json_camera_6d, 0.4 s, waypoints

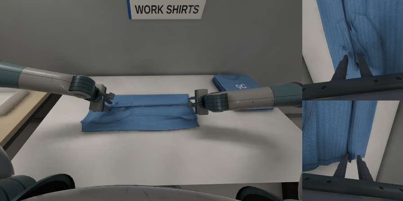R 257 9 661, -2 1 100, -2 -100 1, 29. L -256 33 621, -1 32 95, 2 95 -32, 31. Base. Head 3 49. Camera 536, 0 -66 -75
{"right": {"position": [0.257, 0.009, 0.661], "rotation": [-1.000, 0.023, -0.016, -0.023, -1.000, 0.012], "gripper": 0.029}, "left": {"position": [-0.256, 0.033, 0.621], "rotation": [1.000, -0.017, 0.016, 0.021, 0.947, -0.322], "gripper": 0.031}, "base": [0.000, 0.000, 0.000], "head": [0.052, 0.849]}

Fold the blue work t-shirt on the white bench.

{"right": {"position": [0.257, 0.008, 0.629], "rotation": [-1.000, 0.020, -0.019, -0.023, -0.985, 0.173], "gripper": 0.040}, "left": {"position": [-0.256, 0.021, 0.592], "rotation": [1.000, -0.015, 0.018, 0.021, 0.899, -0.437], "gripper": 0.039}, "base": [0.000, 0.000, 0.000], "head": [0.050, 0.849]}
